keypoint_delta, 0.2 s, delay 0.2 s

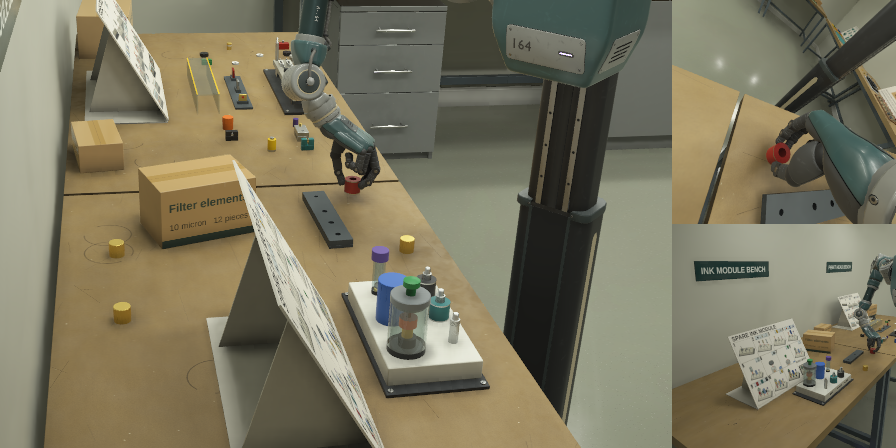R 68 762 1814, 0 100 -1, 99 0 -13, 25, tips 15 26 124, 24 66 126, 6 65 125, -10 40 60, -21 40 54. Base. Camera 803, 2 43 90, 100 -5 0

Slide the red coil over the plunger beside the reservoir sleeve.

R525471393515501500484501501t501515496i499492498m500495498r500501497l500501497 B500500500
